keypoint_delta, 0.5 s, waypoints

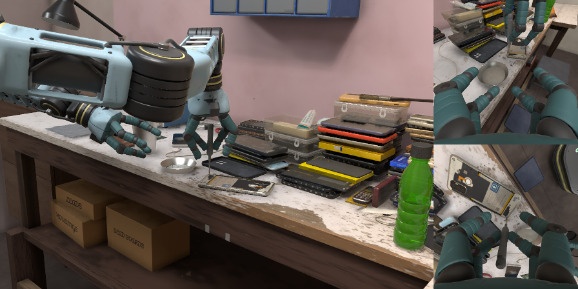R -10 283 969, 5 99 12, -98 7 -17, 44, tips 19 -30 131, 19 30 131, -19 10 129, -19 -14 131. L -157 293 1024, 89 42 -16, -17 0 -98, 87, tips 19 52 131, 19 -51 131, -19 -18 131, -19 18 131. Camera 1070, 0 27 96, 100 -1 0

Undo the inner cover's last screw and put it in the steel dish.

R524502506453499544501500455i500500500m500485493r500518492 L500500500501500505500500496t500500500i500500500m500500499r500500499
